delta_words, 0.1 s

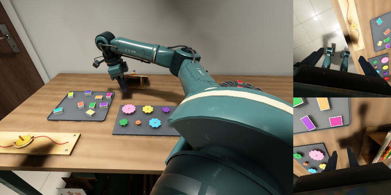R -103 333 523, 24 97 -1, -6 3 100, 31. L -352 168 164, 0 100 0, 59 0 81, 110. Base. Head -54 37. Camera 393, 0 60 80, 100 0 0

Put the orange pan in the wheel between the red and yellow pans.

R left 55 down 1 near 9 cw 1 tipright 1 L right 0 B500500500
